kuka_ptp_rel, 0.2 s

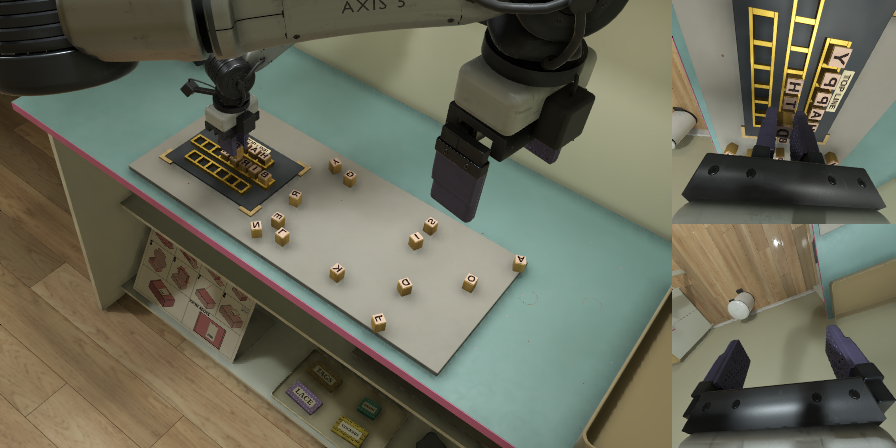R joints 113 4 -98 57 112 -97 53, 607 7 688, 0 0 -100, 0 100 0, 94. L joints -18 53 -91 115 -22 -64 108, -102 245 90, 0 0 -100, -13 99 0, 19. Torso joints 731. Base. Camera 825 -394 1082, -47 48 -74, 67 74 6

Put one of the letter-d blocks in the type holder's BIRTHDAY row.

R: PTP_REL {A1 -0.03, A2 0.01, A3 -0.01, A4 0.04, A5 -0.02, A6 0.05, A7 0.02}
L: PTP_REL {A1 -3.97, A2 -1.53, A3 -0.95, A4 -3.35, A5 -5.60, A6 0.47, A7 5.44}
L: GRIP(0.0)
